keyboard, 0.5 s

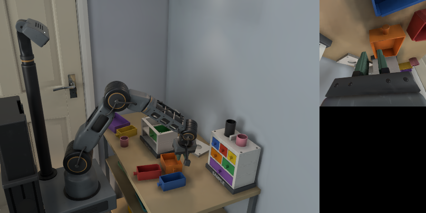R 120 789 1155, -9 93 37, -97 0 -24, 24. Base. Camera 870, 1 42 91, 100 -2 0

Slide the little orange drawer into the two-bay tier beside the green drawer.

> a1 f34 w5 x5
